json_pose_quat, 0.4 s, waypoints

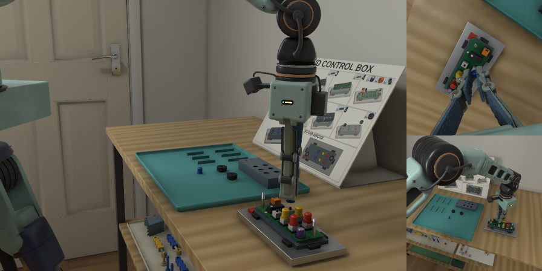R 655 43 81, 0 0 -100, 13 99 0, 10. Base. Camera 708 -655 338, -28 93 -24, 96 29 0
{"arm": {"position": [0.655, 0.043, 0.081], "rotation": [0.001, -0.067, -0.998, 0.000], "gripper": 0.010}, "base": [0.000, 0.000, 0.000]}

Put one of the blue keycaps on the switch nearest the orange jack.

{"arm": {"position": [0.655, 0.043, 0.071], "rotation": [-0.001, -0.070, -0.998, 0.003], "gripper": 0.000}}
